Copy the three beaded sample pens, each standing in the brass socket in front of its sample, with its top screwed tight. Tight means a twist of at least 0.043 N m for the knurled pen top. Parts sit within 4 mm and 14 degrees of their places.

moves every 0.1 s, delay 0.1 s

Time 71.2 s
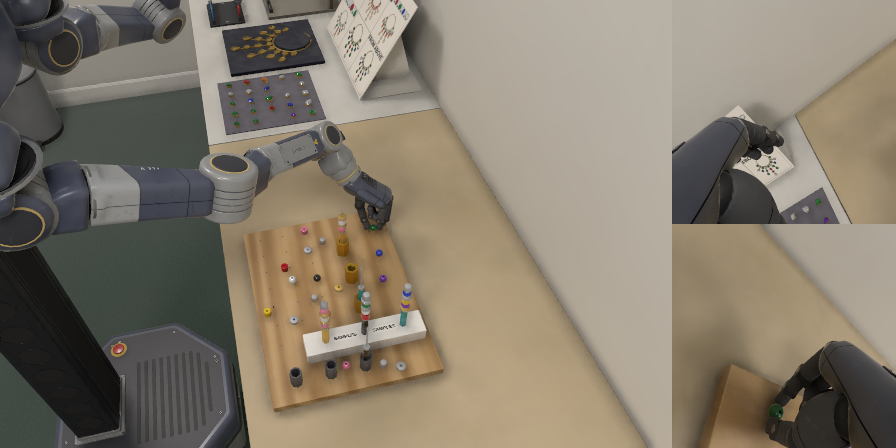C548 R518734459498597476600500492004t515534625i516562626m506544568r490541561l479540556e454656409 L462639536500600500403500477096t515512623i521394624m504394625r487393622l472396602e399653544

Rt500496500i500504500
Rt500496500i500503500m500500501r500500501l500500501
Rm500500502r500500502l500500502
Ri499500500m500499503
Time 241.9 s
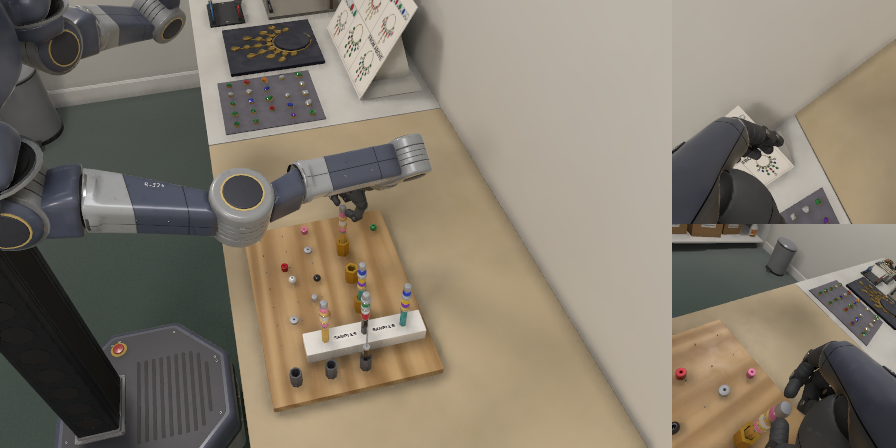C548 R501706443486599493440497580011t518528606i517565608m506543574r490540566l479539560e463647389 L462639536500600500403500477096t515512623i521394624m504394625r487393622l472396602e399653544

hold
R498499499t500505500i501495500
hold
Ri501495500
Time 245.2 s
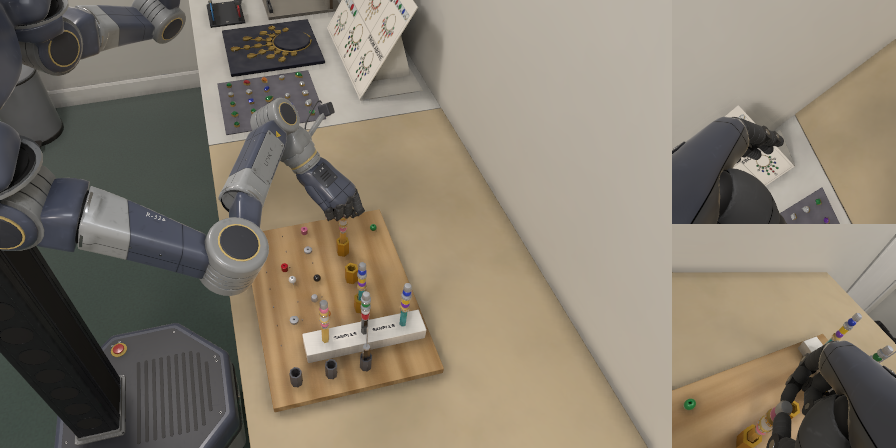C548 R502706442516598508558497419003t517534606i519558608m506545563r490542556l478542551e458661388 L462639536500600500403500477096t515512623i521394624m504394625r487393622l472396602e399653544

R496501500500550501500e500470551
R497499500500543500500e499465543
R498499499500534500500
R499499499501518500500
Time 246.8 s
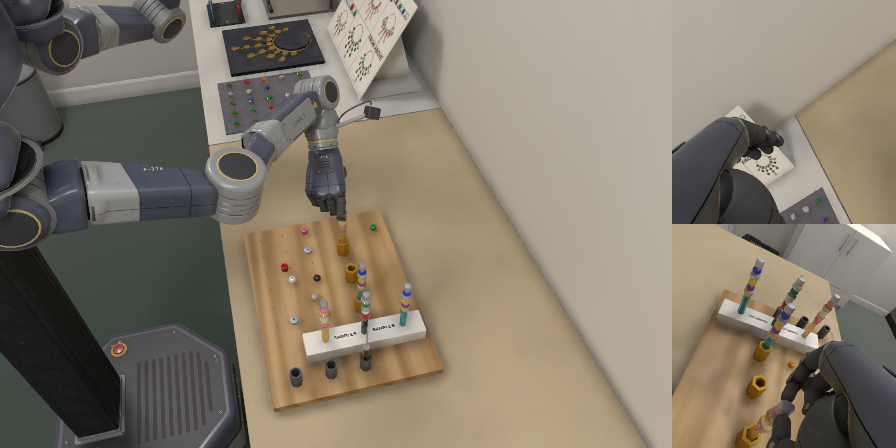C548 R501706442517599498504497400005t517532606i519560608m506545563r490542556l478542551e459650401 L462639536500600500403500477096t515512623i521394624m504394625r487393622l472396602e399653544

R500500497500448500500t500499499m500499507r500499503l500499503e509494449
R500500498500445500500m500498507r500499507l501497504
R500499499500445500500m500500506l501499505e502486443
R500499499500445500500m500500505r500500505
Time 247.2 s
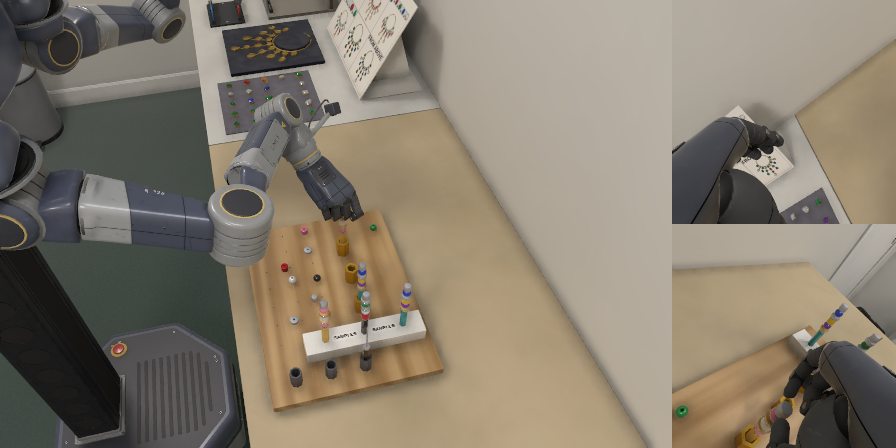C548 R501706442514599510574497432011t517529606i518565608m506543569r490540559l478540554e463647378 L462639536500600500403500477096t515512623i521394624m504394625r487393622l472396602e399653544

R500499500500444500500i500499500r500501503l500500503e491488443
R500499500500444500500r500500502e488486449
R501498500500453500500r500500502l500500502
R500498500501464500500e494482480
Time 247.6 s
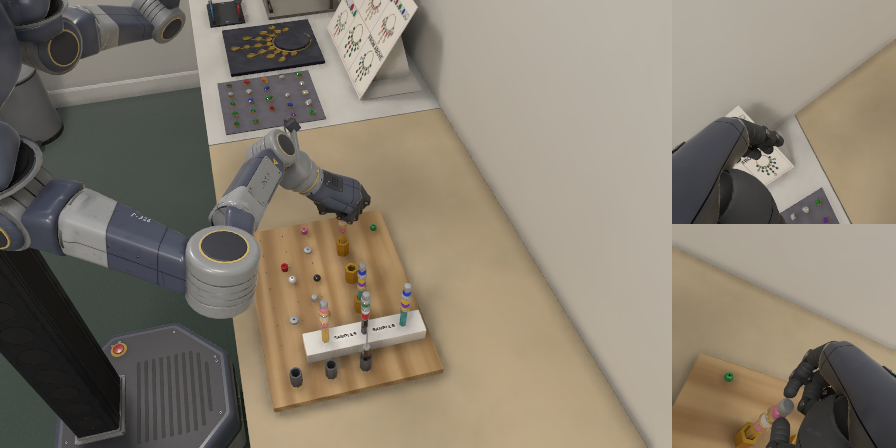C548 R501706442500599515598497520010t517529606i518565608m506543573r490541565l479539558e460640351 L462639536500600500403500477096t515512623i521394624m504394625r487393622l472396602e399653544

R500499501501469501500m500500501
R502498500501471501500
R502498500501472500500
R502498500501474499500
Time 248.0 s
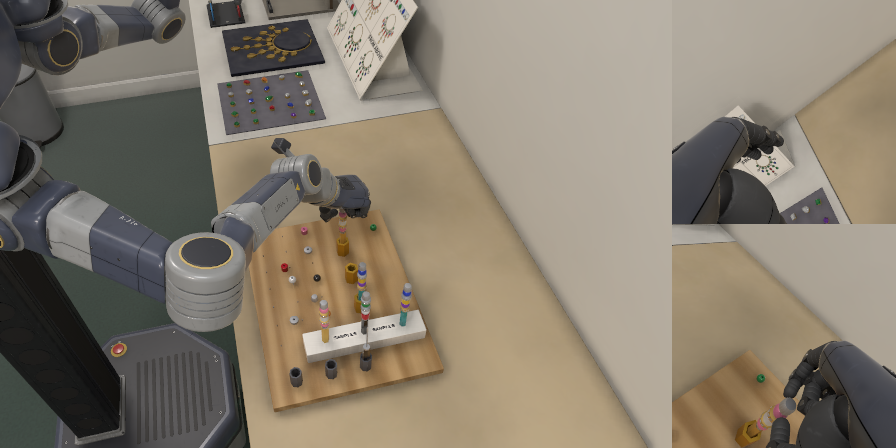C548 R501706442493599514580497560010t517529606i518565608m506543574r490540566l479539559e459634348 L462639536500600500403500477096t515512623i521394624m504394625r487393622l472396602e399653544

R501498501501474499500
R500499501500473500500e498534505
R499499501500469500500e498546514
R498499501500463500500e500546527
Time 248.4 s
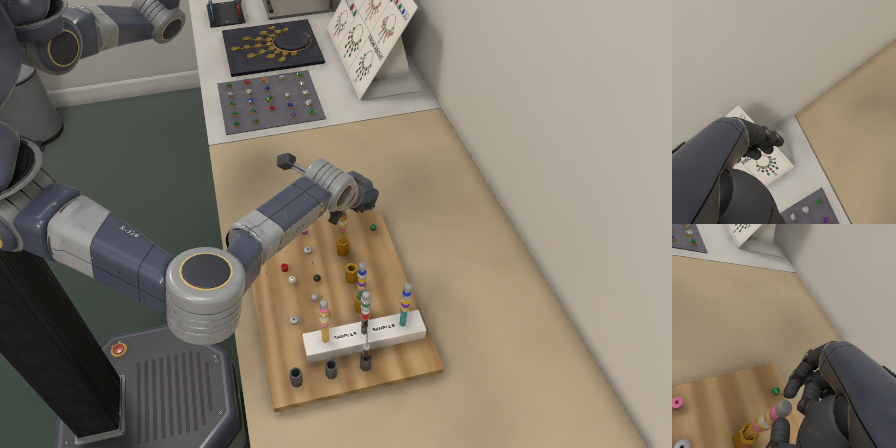C548 R502706443488599511550497586010t517529606i518565608m506543574r490541566l479539559e458643347 L462639536500600500403500477096t515512623i521394624m504394625r487393622l472396602e399653544

R498500500500460500500
R498501500500458499500
R499500501499457499500
R498499501499460499500
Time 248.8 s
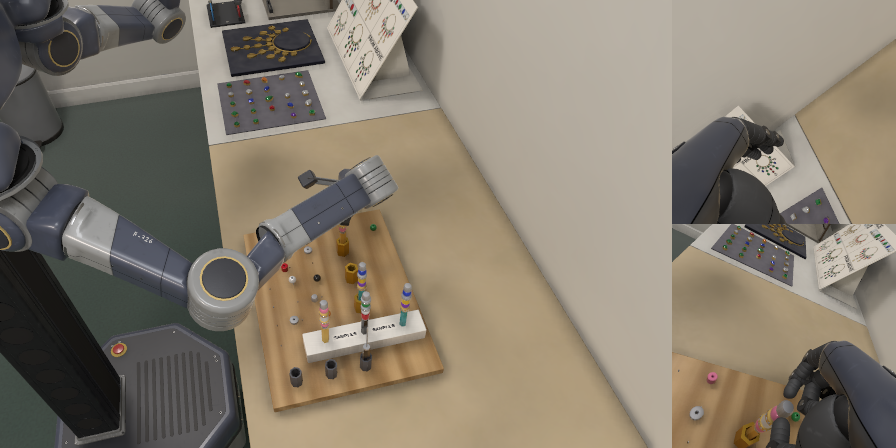C548 R501706443484599503493496600010t517529606i518565608m506543574r490541566l479539559e460654361 L462639536500600500403500477096t515512623i521394624m504394625r487393622l472396602e399653544

R498499500500466500500
R498499499500472500500
R498498499499483499500
hold
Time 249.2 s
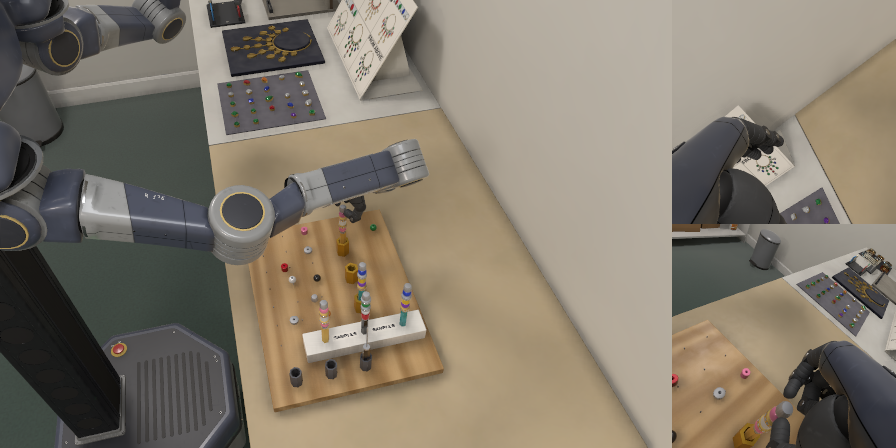C548 R501706444485599494441496581010t517529606i518565608m506543574r490541566l479539559e463647388 L462639536500600500403500477096t515512623i521394624m504394625r487393622l472396602e399653544

hold
R498500497
hold
hold
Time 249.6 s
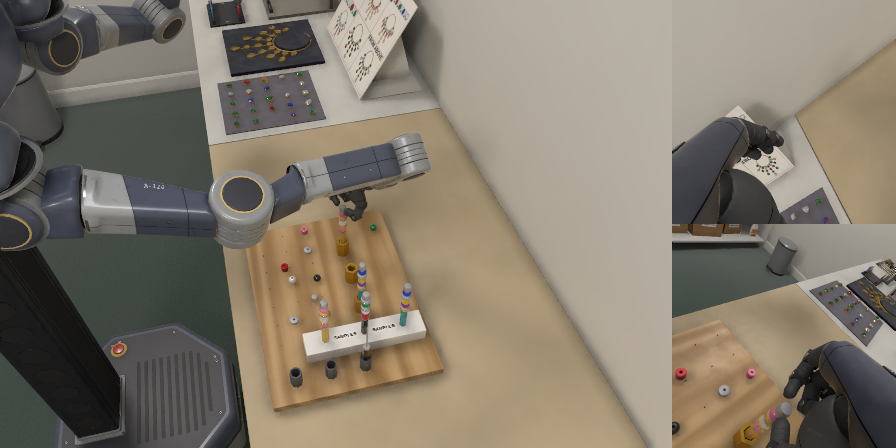C548 R501706443486599493439497579010t517529606i518565608m506543574r490541566l479539559e463647389 L462639536500600500403500477096t515512623i521394624m504394625r487393622l472396602e399653544

Rt500504501i500495500
hold
Rt501504500i501494499
Rt501503500i501494500
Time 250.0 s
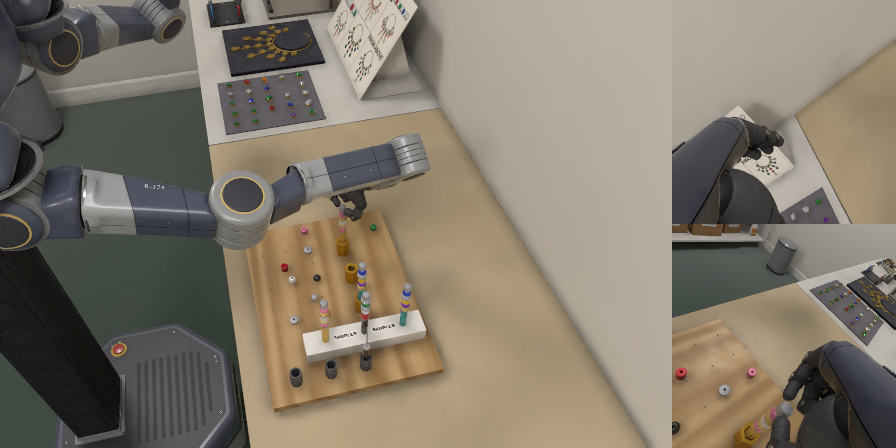C548 R501706443486599493439497580006t517532607i518562608m506543574r490541566l479539559e463647389 L462639536500600500403500477096t515512623i521394624m504394625r487393622l472396602e399653544

Ri501495500
Rt500499499i500499499
Rt500501498i500498497m500501498r500500498l500500499
Rt500504496i500496496m500500497r500500497l501500497
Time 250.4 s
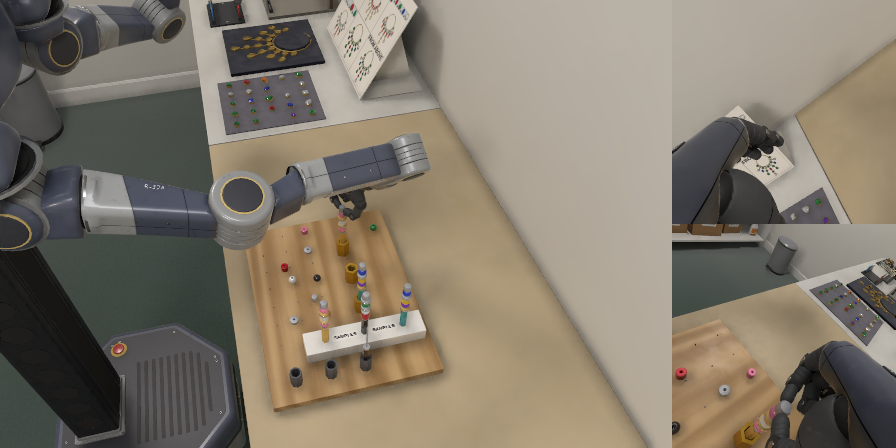C548 R501706443486599493439497580003t518532607i519558609m506543574r490541566l479539559e463647388 L462639536500600500403500477096t515512623i521394624m504394625r487393622l472396602e399653544

R498499499500502500500i501495497m500500497
R499499498500512500500t500505498i501494498m500500497r500500497
R499500497501523500500m500500497r500500497l500500498e500510457
R499500497501531500500m500500497l500500498
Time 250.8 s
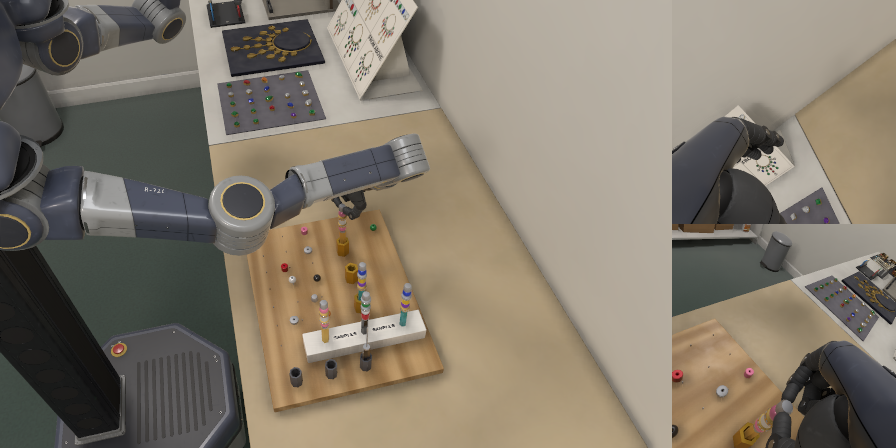C548 R501706443486599493446498584002t518534605i518558607m506543571r490540563l479539557e463649384 L462639536500600500403500477096t515512623i521394624m504394625r487393622l472396602e399653544

R499499497500538500500m500500497r500500497l500500498
R499499498501542500500m500500497r500500497l500501498
R499499498501542500500e484509454
R499499498501541500500m500500497r499501497l500501498
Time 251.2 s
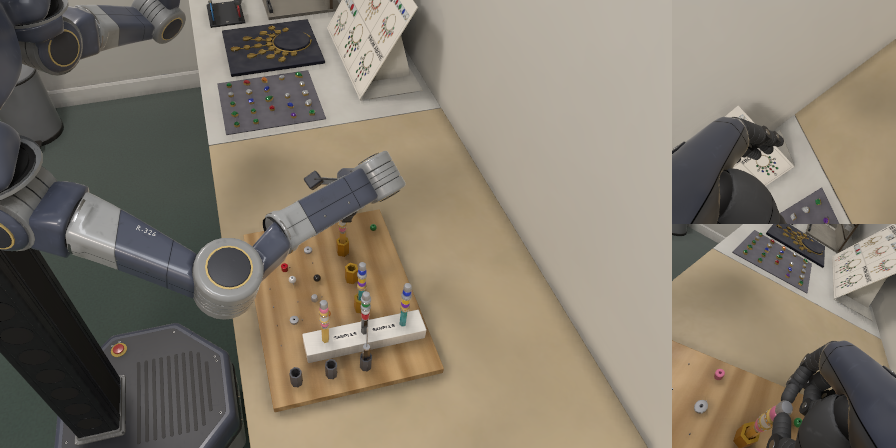C548 R501706443485599502498497600002t517534606i518558608m506544567r491540560l479540554e459655360 L462639536500600500403500477096t515512623i521394624m504394625r487393622l472396602e399653544

R499499499501540500500e491492471
R498500499501536500500
R498500499500533500500t501505498m500501498r500501499l500501499e497494490
R498500499500532500500
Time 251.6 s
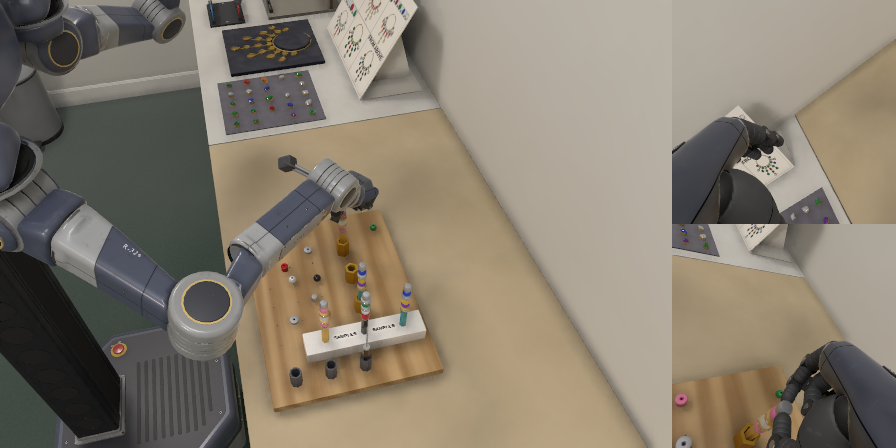C548 R501706443489599511555496584002t517534606i518558608m506544564r490541557l478541552e455652347 L462639536500600500403500477096t515512623i521394624m504394625r487393622l472396602e399653544

R498500499500534500500
R499500499500535501500r500502499
R499500499500536500500
R499500499500542500500e508511527
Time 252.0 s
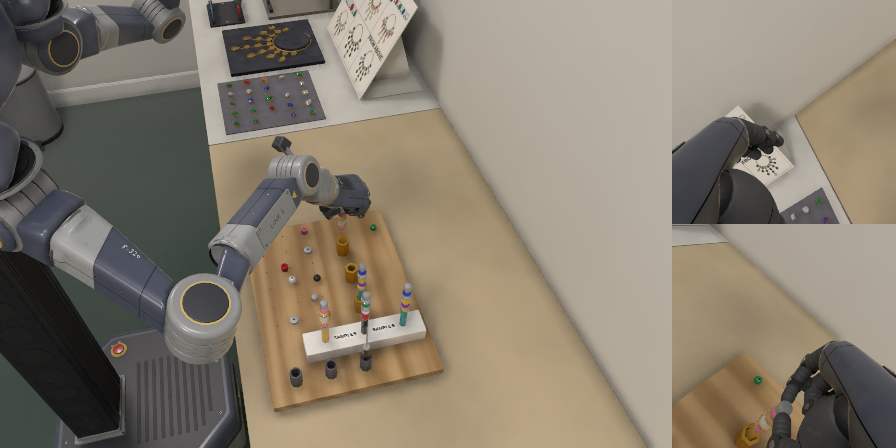C548 R501706443496599516589497546003t517534606i518558608m506545563r490542556l478542551e455653347 L462639536500600500403500477096t515512623i521394624m504394625r487393622l472396602e399653544

R499500499500551500500
R499499499500556500500e512511555
R498499499500557500500
R498500499499557501500e506504565
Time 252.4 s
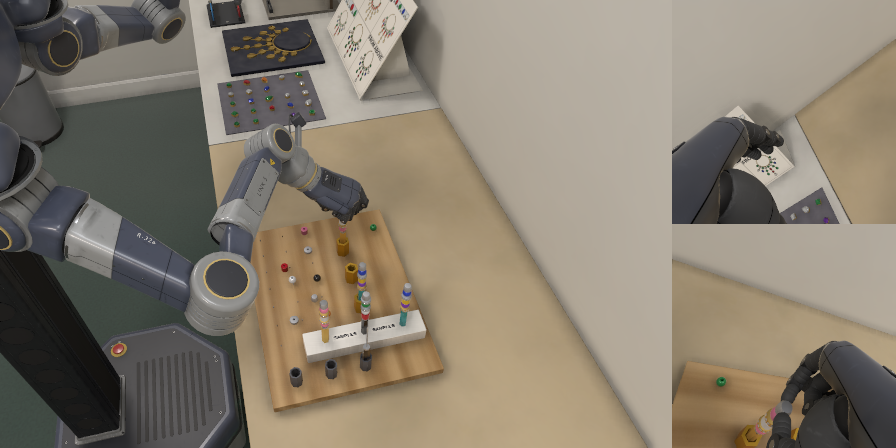C548 R502706442508598516597497475003t517534606i518558608m506545563r490543556l478542551e458659363 L462639536500600500403500477096t515512623i521394624m504394625r487393622l472396602e399653544

R497500499499557501500
R497500500499555501500e496497563
R496501500499553501500e496484557
R496500499500549501500e499470549
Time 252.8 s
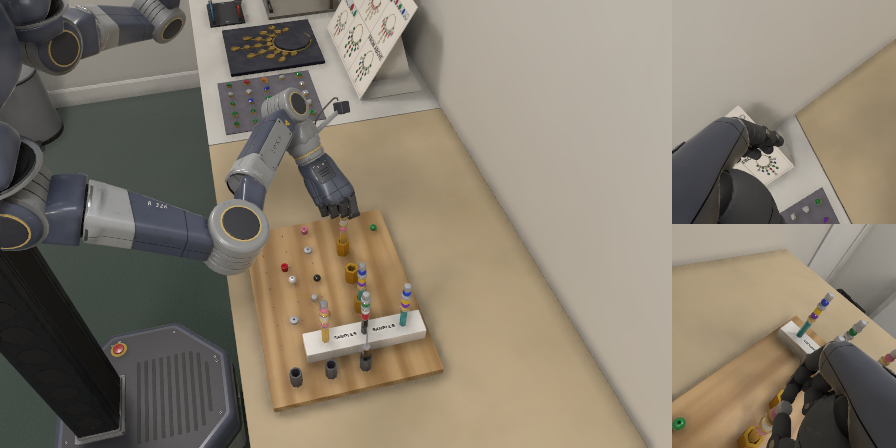C548 R502706442517598505544497410003t517534606i518558608m506545563r490543556l478542551e458660390 L462639536500600500403500477096t515512623i521394624m504394625r487393622l472396602e399653544

R497499499500541501500e496470540
R498499499501529501500
R498499499501514500500
hold
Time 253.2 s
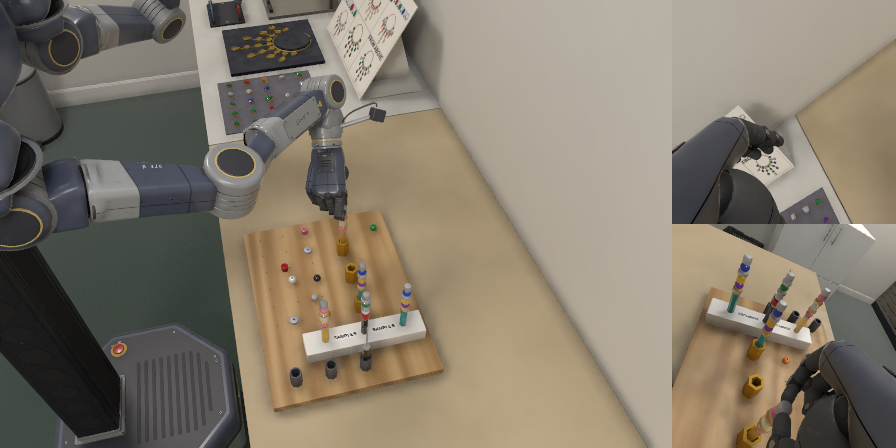C548 R501706442516599495484497401003t517534606i518558608m506545563r490543556l478542551e457650407 L462639536500600500403500477096t515512623i521394624m504394625r487393622l472396602e399653544

R499499498
hold
Rt501504498
Rt500502499i500498499
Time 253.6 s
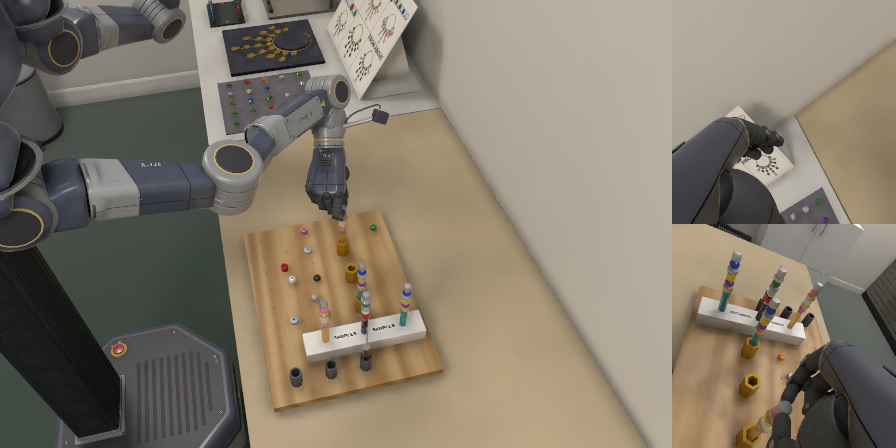C548 R501706442516599494481497402003t517534606i518558608m506545563r490543556l478542551e456649408 L462639536500600500403500477096t515512623i521394624m504394625r487393622l472396602e399653544

R499499499500498500500t500499500i500501500
R499499498500489500500t500498500i500502500e505499492
R499500497500477500500t500496500i500503500
R499500497500466500500t500495502i499504500
